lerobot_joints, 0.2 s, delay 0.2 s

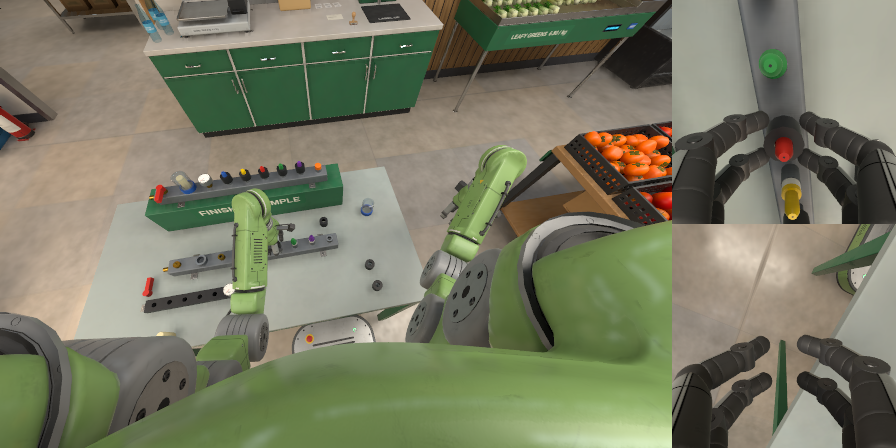R joints 41 -3 47 71 116 152 -40, 404 -478 971, 0 0 -100, -42 91 0, 22, tips 18 -19 146, 18 19 147, -18 19 146, -18 -19 146. L joints -8 -8 26 92 124 142 124, 440 144 899, 0 0 -100, -99 14 0, 25, tips 19 20 147, 18 -21 146, -18 -20 146, -18 21 146. Torso joints 808. Base. Head -10 62. Camera 96 -13 1636, 46 -8 -88, -18 -98 0
{"right_j1.pos": 41.0, "right_j2.pos": -2.9, "right_j3.pos": 46.6, "right_j4.pos": 70.7, "right_j5.pos": 116.2, "right_j6.pos": 152.4, "right_j7.pos": -40.0, "right_grip.pos": 18, "right_thumb_x.pos": 18.4, "right_thumb_y.pos": -19.1, "right_thumb_z.pos": 146.3, "right_index_x.pos": 18.4, "right_index_y.pos": 19.3, "right_index_z.pos": 146.6, "right_middle_x.pos": -18.4, "right_middle_y.pos": 19.3, "right_middle_z.pos": 146.4, "right_ring_x.pos": -18.4, "right_ring_y.pos": -19.3, "right_ring_z.pos": 146.4, "left_j1.pos": -8.2, "left_j2.pos": -7.7, "left_j3.pos": 25.6, "left_j4.pos": 92.4, "left_j5.pos": 124.5, "left_j6.pos": 142.4, "left_j7.pos": 124.2, "left_grip.pos": 20, "left_thumb_x.pos": 18.7, "left_thumb_y.pos": 20.4, "left_thumb_z.pos": 146.5, "left_index_x.pos": 18.4, "left_index_y.pos": -20.7, "left_index_z.pos": 146.4, "left_middle_x.pos": -18.4, "left_middle_y.pos": -20.5, "left_middle_z.pos": 146.1, "left_ring_x.pos": -18.4, "left_ring_y.pos": 21.0, "left_ring_z.pos": 146.3, "t1.pos": 808.4, "forward.pos": 0.0, "left.pos": 0.0, "turn_left.pos": 0.0, "pan.pos": -10.3, "tilt.pos": 61.9}

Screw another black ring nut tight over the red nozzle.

{"right_j1.pos": 41.0, "right_j2.pos": -2.9, "right_j3.pos": 46.6, "right_j4.pos": 70.7, "right_j5.pos": 116.2, "right_j6.pos": 152.4, "right_j7.pos": -40.0, "right_grip.pos": 18, "right_thumb_x.pos": 18.4, "right_thumb_y.pos": -19.2, "right_thumb_z.pos": 146.3, "right_index_x.pos": 18.4, "right_index_y.pos": 18.8, "right_index_z.pos": 146.5, "right_middle_x.pos": -18.4, "right_middle_y.pos": 19.6, "right_middle_z.pos": 146.5, "right_ring_x.pos": -18.4, "right_ring_y.pos": -18.9, "right_ring_z.pos": 146.7, "left_j1.pos": -8.2, "left_j2.pos": -6.1, "left_j3.pos": 22.7, "left_j4.pos": 94.3, "left_j5.pos": 123.2, "left_j6.pos": 143.9, "left_j7.pos": 144.7, "left_grip.pos": 9, "left_thumb_x.pos": 18.7, "left_thumb_y.pos": 14.5, "left_thumb_z.pos": 145.5, "left_index_x.pos": 18.4, "left_index_y.pos": -13.2, "left_index_z.pos": 145.5, "left_middle_x.pos": -18.4, "left_middle_y.pos": -14.8, "left_middle_z.pos": 145.2, "left_ring_x.pos": -18.4, "left_ring_y.pos": 15.0, "left_ring_z.pos": 145.3, "t1.pos": 808.4, "forward.pos": 0.0, "left.pos": 0.0, "turn_left.pos": 0.0, "pan.pos": -10.4, "tilt.pos": 61.8}
